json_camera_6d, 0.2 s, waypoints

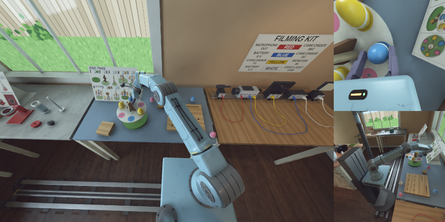R -277 -101 866, -52 65 55, -33 -75 58, 52. Base. Head 2 53. Camera 777, 0 -61 -80
{"arm": {"position": [-0.277, -0.101, 0.866], "rotation": [-0.789, -0.126, -0.602, -0.326, -0.745, 0.582], "gripper": 0.052}, "base": [0.000, 0.000, 0.000], "head": [0.035, 0.920]}

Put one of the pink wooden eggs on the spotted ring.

{"arm": {"position": [-0.278, -0.104, 0.866], "rotation": [-0.789, -0.125, -0.602, -0.326, -0.746, 0.582], "gripper": 0.052}, "base": [0.000, 0.000, 0.000], "head": [0.034, 0.920]}
